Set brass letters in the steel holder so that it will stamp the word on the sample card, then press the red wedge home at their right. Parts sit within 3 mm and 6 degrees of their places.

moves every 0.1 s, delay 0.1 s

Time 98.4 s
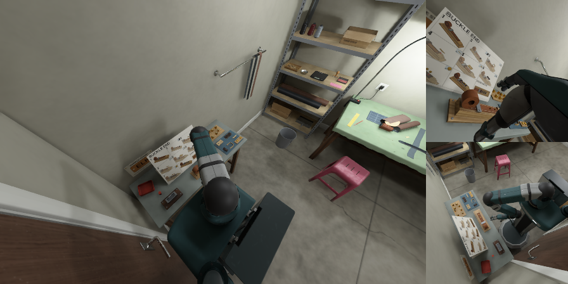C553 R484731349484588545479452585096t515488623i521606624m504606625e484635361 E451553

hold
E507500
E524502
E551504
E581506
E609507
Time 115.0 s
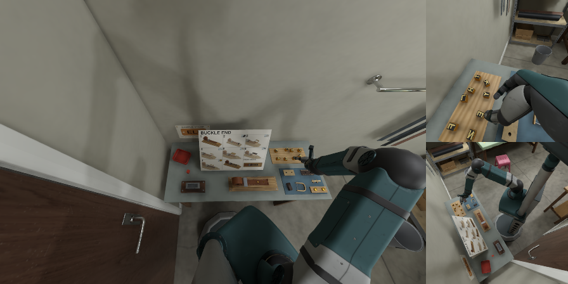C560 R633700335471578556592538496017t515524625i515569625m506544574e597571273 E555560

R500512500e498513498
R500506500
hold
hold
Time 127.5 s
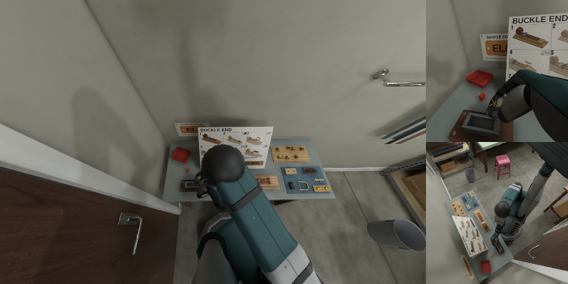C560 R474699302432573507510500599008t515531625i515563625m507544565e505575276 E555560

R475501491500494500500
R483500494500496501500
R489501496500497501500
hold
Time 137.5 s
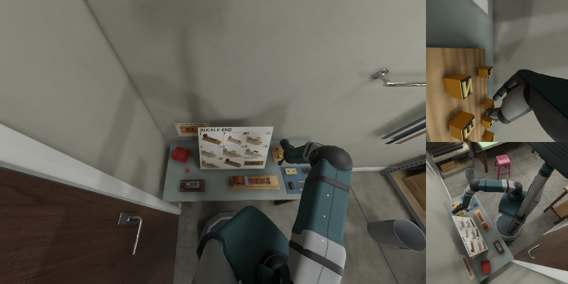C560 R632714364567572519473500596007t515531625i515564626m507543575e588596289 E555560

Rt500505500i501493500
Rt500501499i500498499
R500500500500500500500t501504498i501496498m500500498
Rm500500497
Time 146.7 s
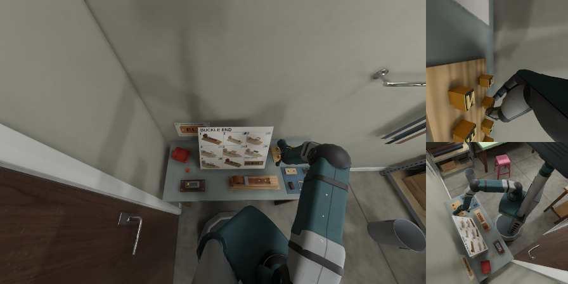C560 R627714363566572521470500595008t515530625i515565626m506543574e586595289 E555560

Rt501506499i501494499
Rm500500497
hold
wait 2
R501500500499502504500
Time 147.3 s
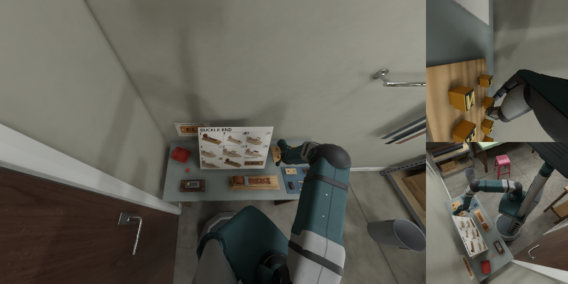C560 R627714363566572521470500595008t516531625i515564626m506543570e586595289 E555560

R502500500497505509500
R503500501496510515500
R503499502496515520500
R503499502497519523500
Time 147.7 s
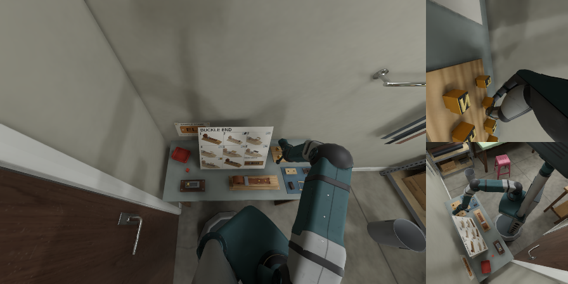C560 R627714363556582511481499598007t515531625i515564626m506543570e587593289 E555560

R504499502498522523500
R504499502500524523500
R504500501502525522500
R504500500505526520500
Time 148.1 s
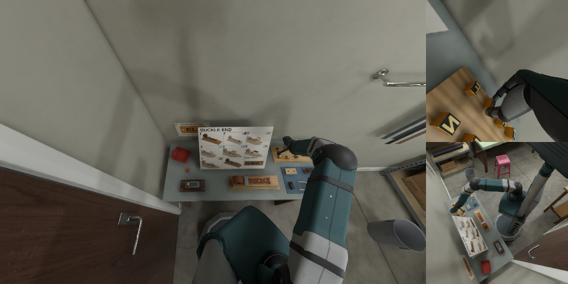C560 R627714363526596497514500599007t515531625i515564626m506543570e589593288 E555560

R504500499506527519500
R503500499508527518500
R503501499509527517500
R503501498511526516500
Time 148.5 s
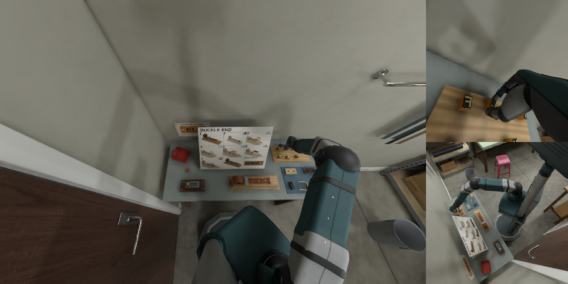C560 R628714363498600502551500586007t515531625i515564626m506543570e591594287 E555560

R503502497513526515500
R502502496515526514500
R501502495517525514500
R501503495520523513500
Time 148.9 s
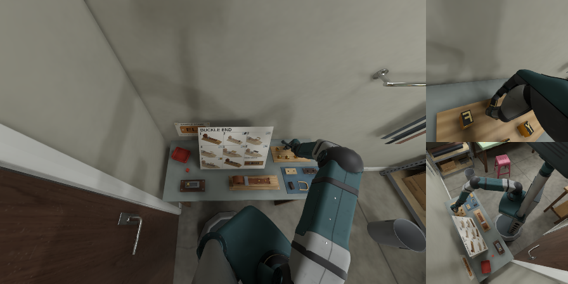C560 R628714363481595526580500560007t515531625i516564626m506543570e592593286 E555560

R501503495522522512500
R500504495522519510500
R499504496521515509500
R499503497517511506500
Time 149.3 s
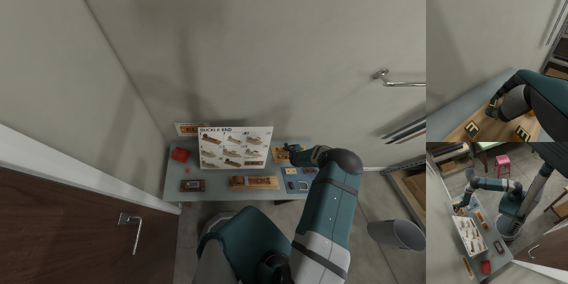C560 R628715363479578559594500534007t516531625i516564626m506543570e593598286 E555560

R500503498511506503500
R500501500501500500500
R500498502493496497500
R500494502493496497500
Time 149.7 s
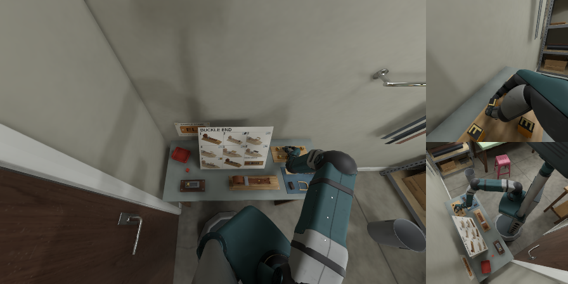C560 R628715362480571567596500528007t516531625i516564626m506543570e593599286 E555560

R500490501
R500484500
R500482500
R500483500500500500500
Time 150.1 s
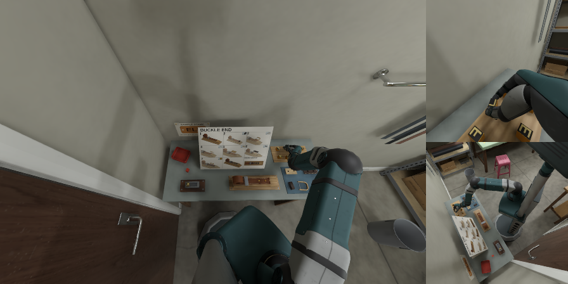C560 R628710362480574564595500531007t516531625i516564626m506543570e593593285 E555560

R500488500
R500493500
hold
hold
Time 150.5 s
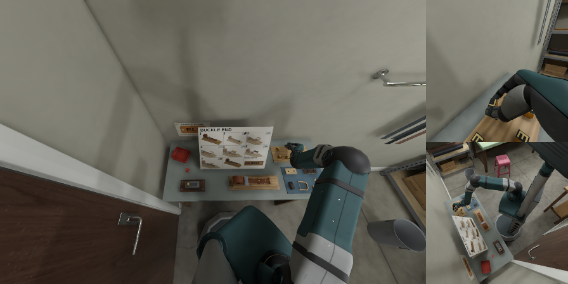C560 R628706362480574564595500531007t516531625i516564626m506543570e593590285 E555560

hold
R497496494t501508498i501492498m500501498
R494492486m500500497
R489486476t501509497
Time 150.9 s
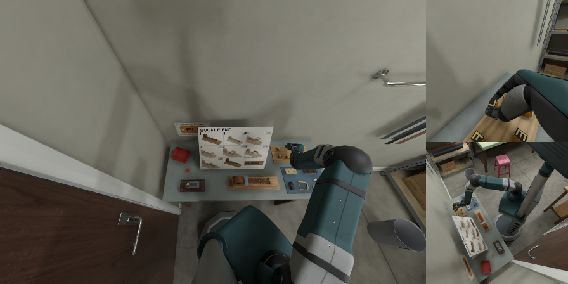C560 R627705360480574564595500531007t516531625i516564626m506544568e592587284 E555560

R483482468m500500497
R474476462500500501500
R466472459
R458471461500497501500
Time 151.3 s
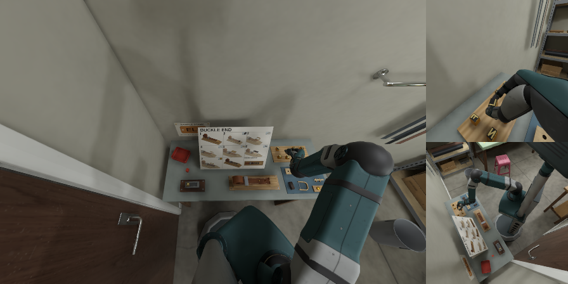C560 R617695344479574564595500530007t516531624i516564626m506544565e589573279 E555560

R452472467500496501500
R447474475500494502500
R443477482500492502500
R440479488501490502500
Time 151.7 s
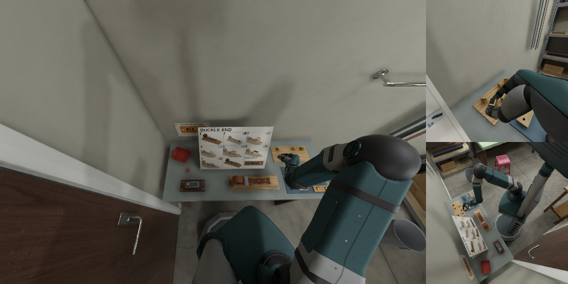C560 R596684332473574562592502538007t516531624i516564626m506544565e580560276 E555560

R439482493501489502500
R438485497500488502500
R437487501500487502500
R437490503500486501500
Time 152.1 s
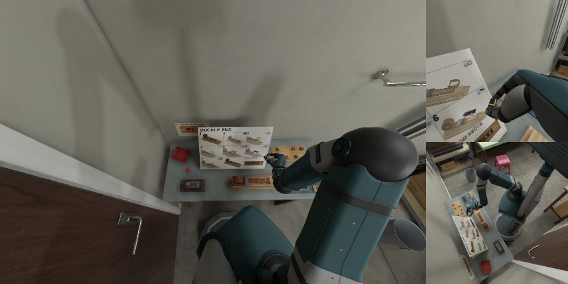C560 R571677330461573557585503553007t516531624i516564626m506544565e566553274 E555560

R438492504500485501500
R437495505500485501500
R437496506500485501500
R437499505500485501500
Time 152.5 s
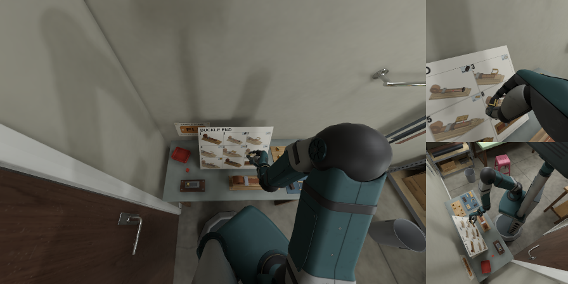C560 R546675331450572548572504569007t516531624i516564626m506544565e553550274 E555560

R437501504500485501500t500508498i501491497m500501499
R437503502501485500500
R437505500501485500500
R438508497501485500500
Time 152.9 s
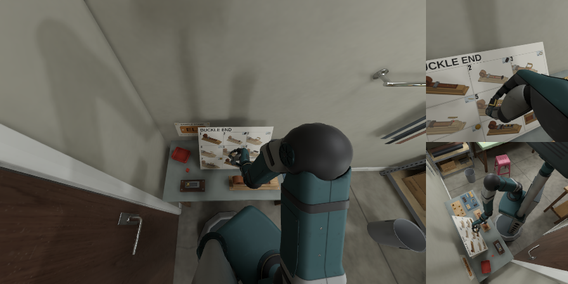C560 R521676332441572537556503583008t516531625i515563626m506545564e540552275 E555560

R439511493500485500500
R440514488500485500500
R442517482501485500500
R446520476501486500500
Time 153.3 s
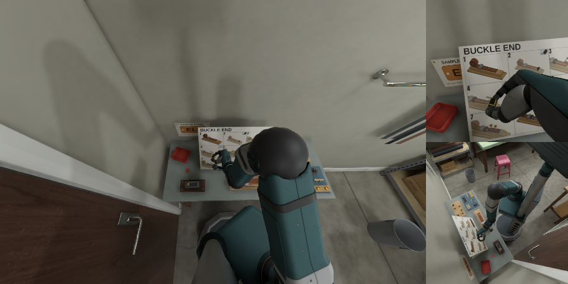C560 R497682327436573524537502593008t516531625i515563626m506545564e526558276 E555560

R450522471501486500500
R455523465501486500500
R461524461500487500500
R468523461500489500500
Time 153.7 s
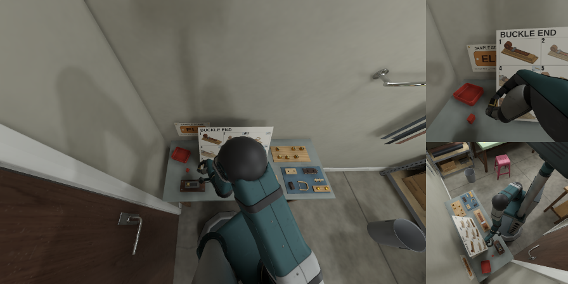C560 R479691313433573513519501598008t516531625i515563626m506545564e512567276 E555560

R475520464500490500500
R482516468500492500500
R487514474500494500500
R493512484
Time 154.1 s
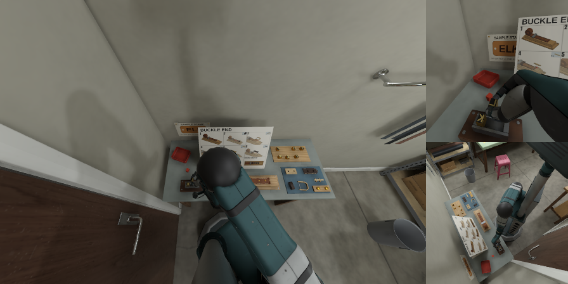C560 R471699300432573505507500600008t516531625i515563626m506545564e503575274 E555560

R497511493
R498507498500499500500
hold
hold
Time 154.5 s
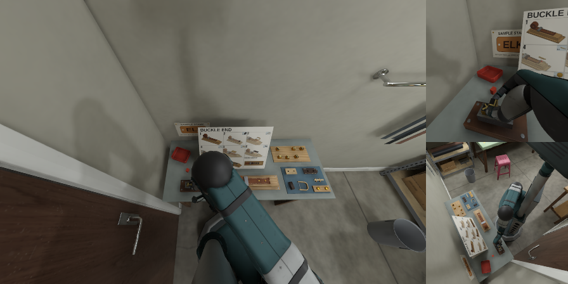C560 R470702298432573504506500600008t516531625i515563626m506545564e501578275 E555560

hold
R501503500
R500506500
R500507500
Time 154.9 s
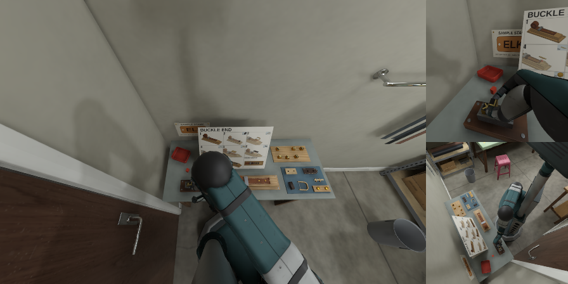C560 R470703298432573504506500600008t516531625i515563626m506545564e500579275 E555560

R500508500
R500506500
R500505500
R501503501500500499500
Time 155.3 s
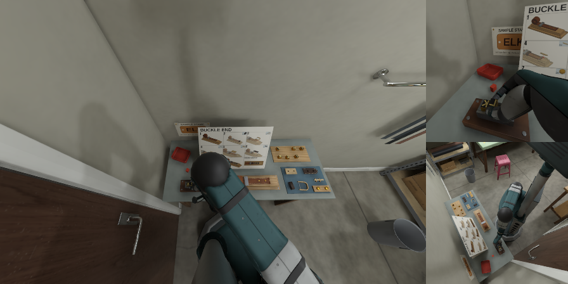C560 R470706298432573504506500600008t516531625i515563626m506545564e500582276 E555560

R501502503
R500502502
R500503500
R499503499
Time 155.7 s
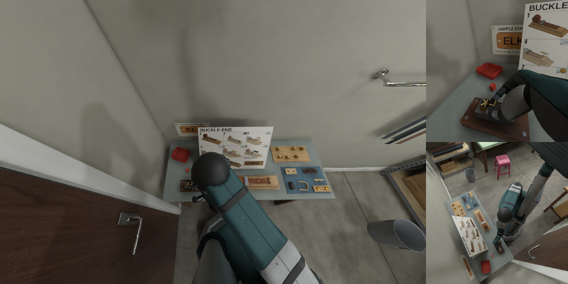C560 R470707299433574503506500600008t516531625i515563626m506545564e500583276 E555560

R498503500
R497502500500500501500
R497500499
R499500499
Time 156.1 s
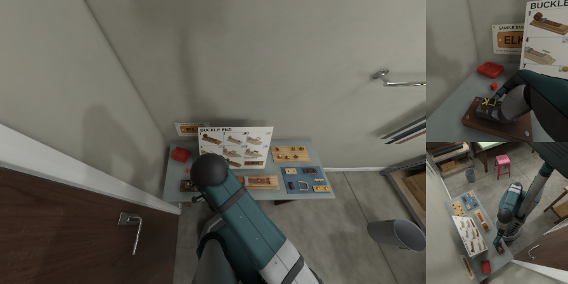C560 R469708299432573503505500600008t516531625i515563626m506545564e499584276 E555560

hold
hold
hold
Rt500504499i501496499
Rt500499500i500499500
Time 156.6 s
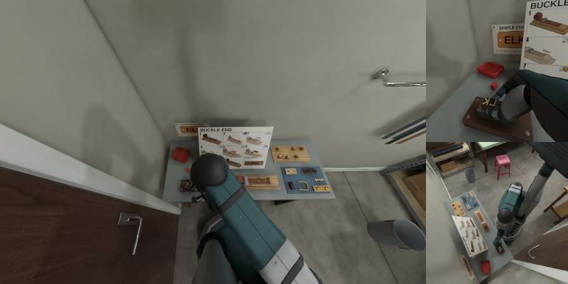C560 R469708299432573503505500600008t516531625i515564626m506545564e499584276 E555560

Rt500498500i500502500
Rt500496500i500504500
Rt500494500i500507500m500500502
Ri500505500m500499505
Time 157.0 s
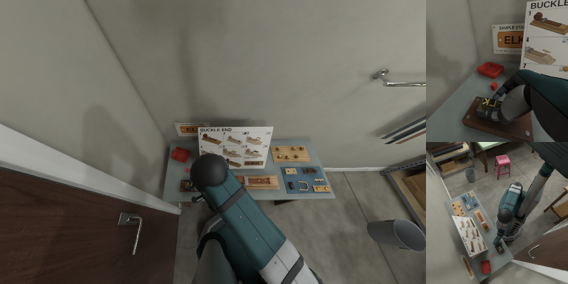C560 R469708299432573503505500600014t515527625i515568626m506545565e499584276 E555560

Ri500502500m500500504
Rm500500506
Rm500500502
Rm500500502
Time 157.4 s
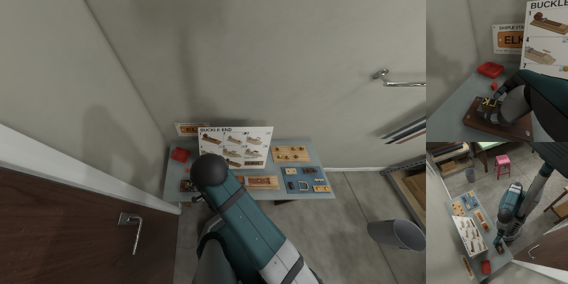C560 R469708299432573503505500600018t515523625i516570626m506544572e499584276 E555560

Rm500500502
hold
Rm500500502
R502498501m500500502
R506494505500502500500
R512489510500504500500
R519484516500506500500
